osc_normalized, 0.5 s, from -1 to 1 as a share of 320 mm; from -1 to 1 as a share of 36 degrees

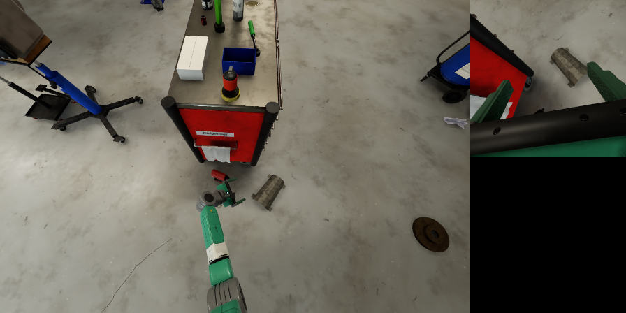R 399 -8 697, 40 -65 -65, -89 -45 -11, 110. Base. Camera 256 4 1565, 36 2 -93, 7 -100 0

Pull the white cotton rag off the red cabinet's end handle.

[-0.050, 0.165, -0.017, -0.065, -0.017, 0.529, -0.69, 0.000, 0.000, 0.000]
